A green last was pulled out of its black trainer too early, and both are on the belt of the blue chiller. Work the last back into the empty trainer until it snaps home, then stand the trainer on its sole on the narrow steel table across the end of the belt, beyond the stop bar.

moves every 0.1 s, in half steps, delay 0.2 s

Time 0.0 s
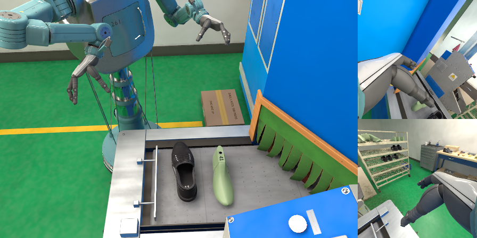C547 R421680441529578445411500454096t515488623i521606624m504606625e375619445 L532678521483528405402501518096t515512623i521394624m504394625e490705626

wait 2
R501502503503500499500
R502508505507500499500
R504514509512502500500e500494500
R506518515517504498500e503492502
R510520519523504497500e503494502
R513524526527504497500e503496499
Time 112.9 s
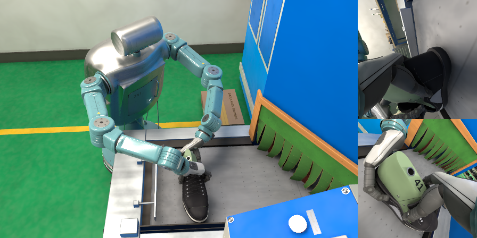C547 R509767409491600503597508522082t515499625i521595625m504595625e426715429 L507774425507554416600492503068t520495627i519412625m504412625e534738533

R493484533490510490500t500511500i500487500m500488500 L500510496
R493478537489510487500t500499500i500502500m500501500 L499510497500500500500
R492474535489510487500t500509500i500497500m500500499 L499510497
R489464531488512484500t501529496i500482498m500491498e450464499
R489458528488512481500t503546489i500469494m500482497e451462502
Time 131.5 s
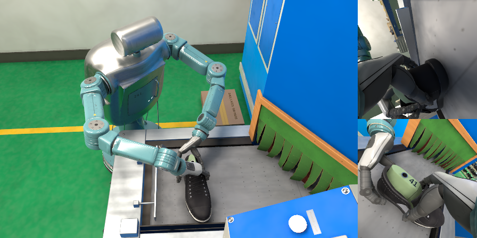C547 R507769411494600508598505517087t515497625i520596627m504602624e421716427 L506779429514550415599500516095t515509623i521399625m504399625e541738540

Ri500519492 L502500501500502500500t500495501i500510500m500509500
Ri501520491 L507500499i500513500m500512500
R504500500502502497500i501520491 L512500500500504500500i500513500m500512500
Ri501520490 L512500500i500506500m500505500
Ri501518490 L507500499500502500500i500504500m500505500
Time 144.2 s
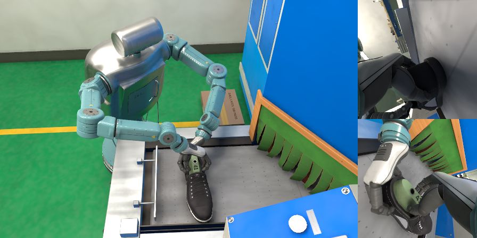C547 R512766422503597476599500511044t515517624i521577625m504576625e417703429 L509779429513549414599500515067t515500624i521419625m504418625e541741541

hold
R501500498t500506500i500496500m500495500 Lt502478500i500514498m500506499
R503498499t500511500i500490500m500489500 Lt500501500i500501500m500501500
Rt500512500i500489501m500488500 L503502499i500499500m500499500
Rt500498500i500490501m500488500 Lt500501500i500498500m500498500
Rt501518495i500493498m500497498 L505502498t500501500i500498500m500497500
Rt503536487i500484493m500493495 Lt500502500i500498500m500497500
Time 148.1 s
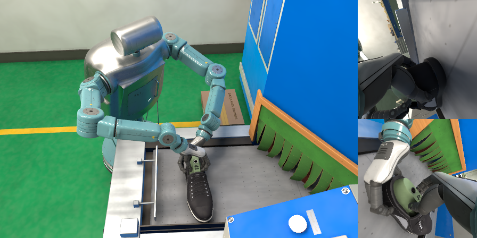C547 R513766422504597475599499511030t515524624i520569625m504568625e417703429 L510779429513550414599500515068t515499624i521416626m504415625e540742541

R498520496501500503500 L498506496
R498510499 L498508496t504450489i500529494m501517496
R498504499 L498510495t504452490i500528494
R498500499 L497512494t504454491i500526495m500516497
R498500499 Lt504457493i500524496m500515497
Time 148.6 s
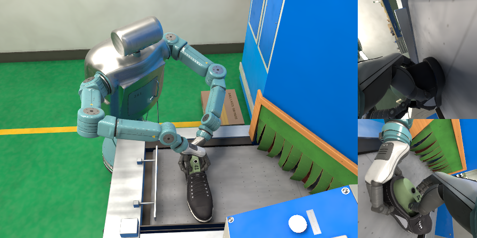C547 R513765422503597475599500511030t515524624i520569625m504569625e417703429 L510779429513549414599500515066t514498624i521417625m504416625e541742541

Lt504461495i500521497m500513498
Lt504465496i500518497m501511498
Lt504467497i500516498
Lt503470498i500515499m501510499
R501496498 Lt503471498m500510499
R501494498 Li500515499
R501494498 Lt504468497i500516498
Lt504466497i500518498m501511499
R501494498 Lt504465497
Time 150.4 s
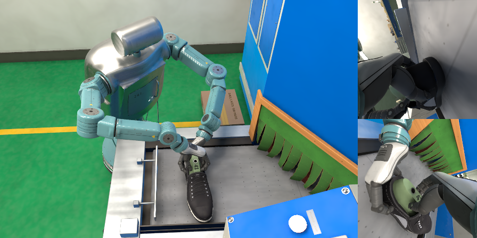C547 R513764422503597476599500511029t515525624i520569625m504569625e417703429 L510779429513549414599500515067t514498624i521417625m503416625e541742541

hold
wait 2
R501492498 Lt505464497i499518498
R501488498503500499500
hold
L501514494
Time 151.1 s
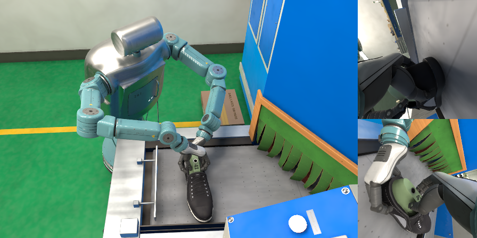C547 R512764422503597476599500512029t515525624i520569625m505569625e417703429 L510779429513549414599500514067t514498624i520417625m503416625e541742541

Lt506463495i500520497m501512498
Lt503462495
hold
R501490498
R501488498502500501500 Lt503464496i501519498m501511498
hold
Lt503466497i500518498m501511499
Lt503467497i500517498m501510499
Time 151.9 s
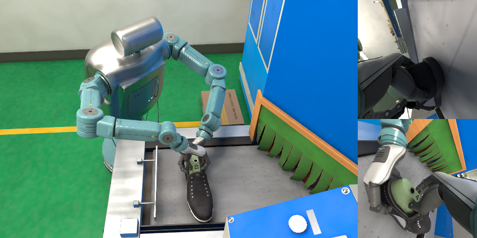C547 R513762422503597478599500512026t515526624i519568625m505567625e417703429 L510779429513549414599500515067t514498624i520417625m503416625e540743541

hold
hold
R501492498
R501488498503500499500
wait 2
R501490498t505544479i500471489m500482493
hold
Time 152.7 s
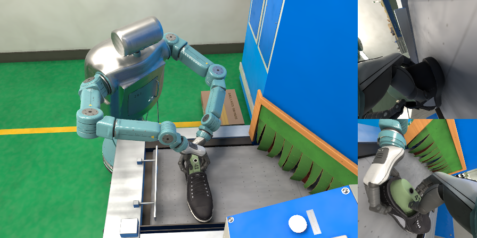C547 R512762421503598479599500512026t515527624i519568625m505567625e417703429 L510780429513549414599500515067t514498624i520416625m504415625e541743541

hold
R501498494 L500516496500500500500
R500500491t505544478 L502518497
R500500488502500501500 L502518497
R500498488
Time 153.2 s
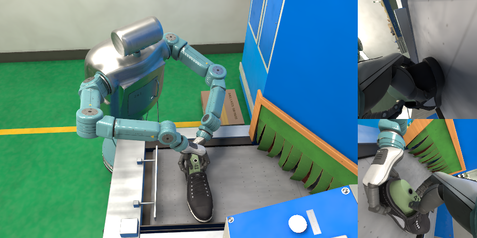C547 R513761421503598479599499512023t515527624i516565624m504565625e417703429 L510780429513548413599501515067t513498624i520416625m504415625e540743542

R499496486503502502500
R499494486503502502500
Rt503544478i504473489
hold
R499500490500502500500
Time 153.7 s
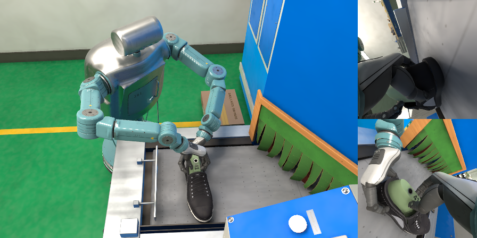C547 R513761421503598482599500513023t516527624i516565624m504565625e417704429 L510780429513548413599501515067t512498624i520416625m503415625e540744542

hold
Rt502544478
R500496488502502501500 L502518497
R501492487503500502500 L502520497502500501500
R502490485504500500500 Lt506467497
R502490485504500500500 Lt504467497
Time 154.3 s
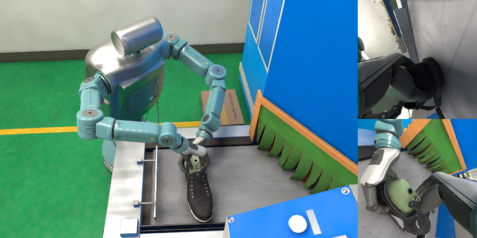C547 R513760420503599484599499514023t516527624i516565624m504565625e417705428 L510780429512548413599502515067t512498624i520416625m503415625e540744542

R501490482t501544478
R502490485503502502500t505544478
hold
hold
hold
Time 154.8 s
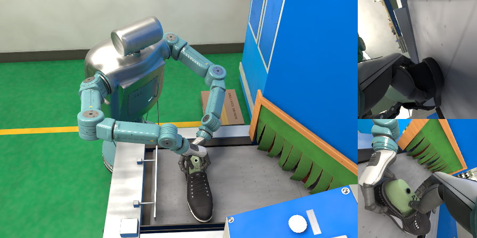C547 R513759419502599487599500513020t517528624i516563624m504563625e418705428 L510780429512548413599502515067t511498624i520416625m503415625e541744542

R499500493498500499500 L500516496
R499502497496500500500 L500514496500500500500
R499506502
R500506504496502500500 L502514497
hold
R498500499
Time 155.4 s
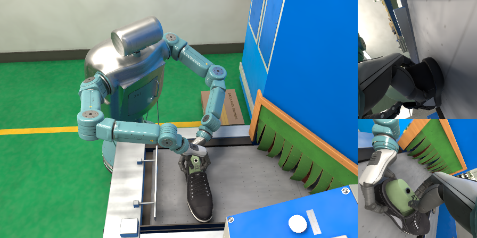C547 R513759420503599485599499514020t518528624i516563624m504563625e417705428 L510780429513547413599503516067t511498624i520416625m504415625e541745543

hold
hold
R500502500497500501500
R501504503496500500500t502542478
R501504503496500500500e498488503
R499504502497500498500
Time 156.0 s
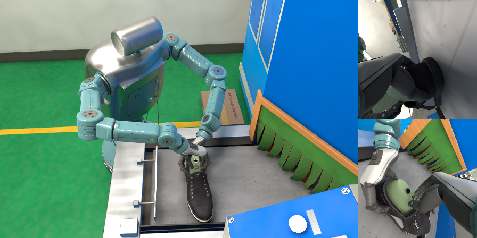C547 R513761421503598482599499514020t517529624i516564624m504563625e417705428 L510780429512547413599503516067t511497624i520416625m504415625e541745543

R500502500
hold
hold
L502508497t504475499i500513499m500509499
R500500500498500499500 L501504498500500500500t501492501i500505500m500503500
L501504498t500501500i500499500m500499500
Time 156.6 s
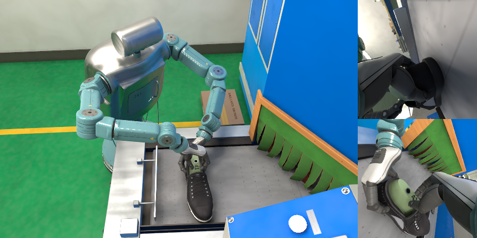C547 R513761421504598480599498515020t517529624i516564624m504563625e417704429 L510780429513547413599503516067t511498624i520416625m504415625e541745542

R500500500 Lt500501500
R500502500 Lt500501500i500498500m500498500
R499502502497500501500 Lt500501500i500498500m500498500
Lt501504500i500493500m500493500
Lt502506500i500489500m500490500
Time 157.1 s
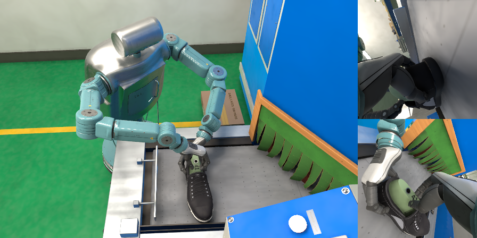C547 R513761421505598479599498515020t517529624i516564624m504563625e416703429 L511780429513547413599503516072t511501624i520414625m504413625e541745543

Lt503503500i501491500
Lt503500501m501496500
hold
hold
R501498498
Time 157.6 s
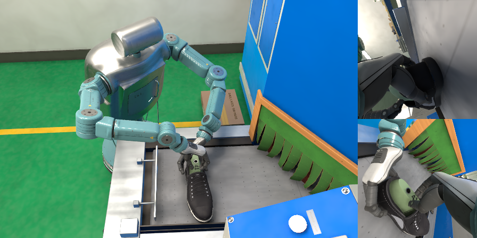C547 R513762421505597478599498515020t517529624i516564624m504563625e416703429 L511780429513547413599503516087t514505624i521403625m504403625e541745543

R500496496503500499500 Lt500499500
R501494494
R501494494502500501500
R500494496503500502500
R500494496504500500500
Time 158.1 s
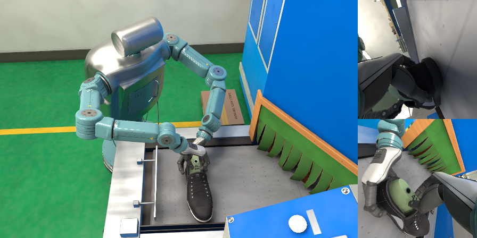C547 R513761421505598480599498515020t517529624i516564624m504563625e416704429 L511780429513547413599503516085t515503625i521403625m504403625e541745543

Rt501542478m501487494
hold
hold
R499502502496500500500t499523492i503486495m501493497 Lt500495500i500506500m500505500
R499506506493500501500t501500500i500499500m500499500 Lt500490500i500512500m500511500
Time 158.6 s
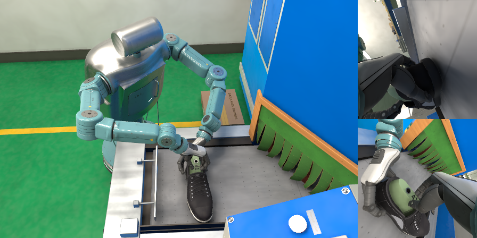C547 R513761420505598482599498515020t517529624i516564624m504563625e416704428 L511780429513547413599503516085t515503625i521403625m504403625e541745543

R499506506t500499500i499501500m500501500 Lt500489500i500512500m500512500
R499502502498500499500t499499500i499502500m500502500 Lt500498500i500501500m500499500
R500502500t499500499i499503500m500503500 Lt500484501i500508501m500501500
R502502501t499499499i499503500m500503500 Lt501465497i499520499m500508499
R500506509499502502500t499495499i501507500m500506500 Lt503454492i499529497m500514498
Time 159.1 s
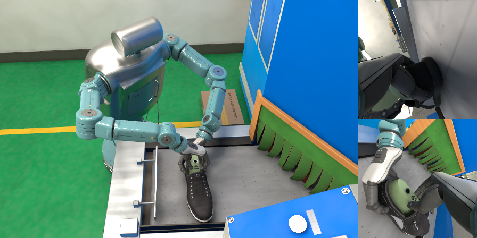C547 R513761421505598478599498515025t517525625i516565624m504565625e416703428 L511780429513547413599503516072t516497625i521412625m504410626e541745543

R496510519499504502500t498496500i502506501 Li499529496
R496512523499504502500t498497500i504503501 Lt503454489i500533494m500517497
R496512523501504503500t499500500m500502500
R498508515i503500500
R500502504499502502500t500502500
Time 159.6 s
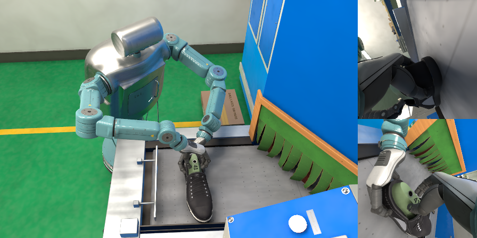C547 R512764425503597478599499512037t515520624i519572625m504571625e416702429 L511780429513547413599503516067t515494625i521413626m504411625e541745543

hold
R500500500500500500500
hold
Lt503455490i499531495m500516498
hold
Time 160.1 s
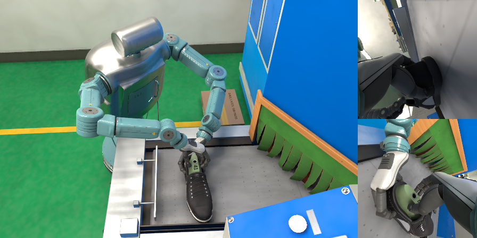C547 R512764426503597478599500511036t515521624i521572625m504572625e417702429 L511780429513547413599503516067t516494625i521413626m504411625e541745543

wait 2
Rt500499500i500495500m500495500 L501502498
Ri500489500m500489500 L501504498
Ri500489500m500489500 L501506498
R500500500i500491500m500492500 L502510497
Rt501517497i500492497m501499498
Rt503535489i499483492m501494496
R499508497t505546480i499476487m501490493
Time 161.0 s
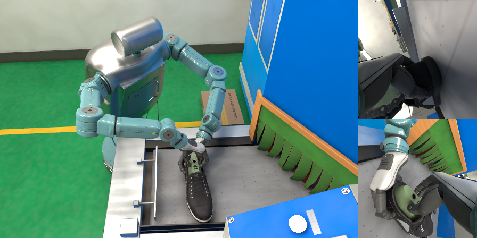C547 R512764426503597478599500511028t515520624i521563626m504563626e417702429 L511780429512547413599503516067t515494625i521413626m504411625e541746543

R503512499500498500500t505543481i499474488m500488494e500502500
R504516498t505544481i499472487m501485494e500502500
R502522497m501485494e504502500
R502528497
R502532497502498501500t505544480i498473488m500486495
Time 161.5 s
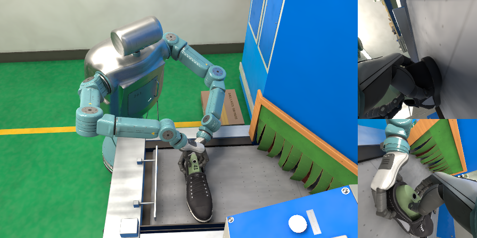C547 R512764426504597477599499512025t515524624i522564625m504564624e417701429 L511780429513547413599503516067t515494625i521413626m504411625e540746543

R500534496
R501536494
R501536494
hold
hold
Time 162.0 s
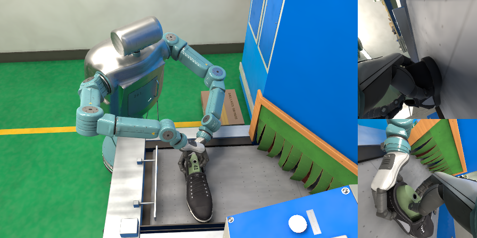C547 R512764426504597477599499513025t514523624i517564624m504564625e417702429 L511780429513547413599503516067t515494625i521413626m504411625e540746542

R501536494
R502536497500498500500
R501536498
R501534498
R501528498 Lt505456490i499530495m500515498
R502520497
R502512497
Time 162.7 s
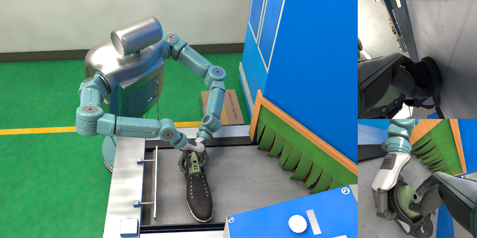C547 R512764427504597476599499513025t513523624i516563624m504563625e417701429 L511780429513547413599503516067t515494625i521413626m504411625e540746542

R501506498
R501502498 Lt505458492i500528496m501514498
R501500498 Lt505460492i500527496m501513498
Lt504462494i500526497m501512499
Lt504463494i500525497
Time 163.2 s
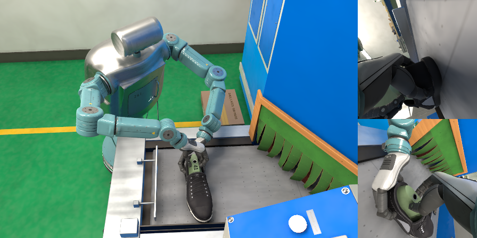C547 R512764427504597477599500513025t513524624i516564624m504564625e417701429 L511780429512547413599503515067t515494625i520413626m504411625e541746543

Lt504464494
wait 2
R502500501501498498500
R500496500
hold
R502494501500500500500t506543481i504472488m501486493
hold
